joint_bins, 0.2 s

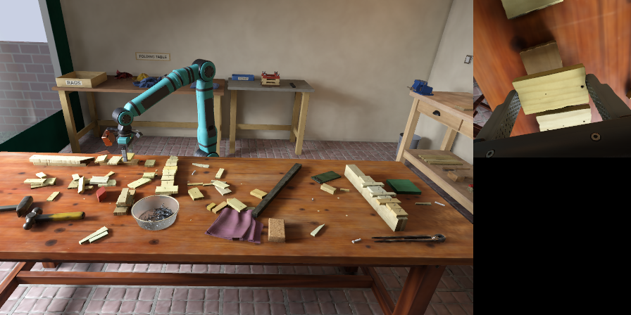R joints 48 -3 118 0 65 41, 420 -395 820, 0 0 -100, 100 2 0, 82. Base. Camera 1891 183 1543, -90 1 -44, 0 100 4

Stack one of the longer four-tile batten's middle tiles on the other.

134 134 118 128 132 124 166 128 128 128
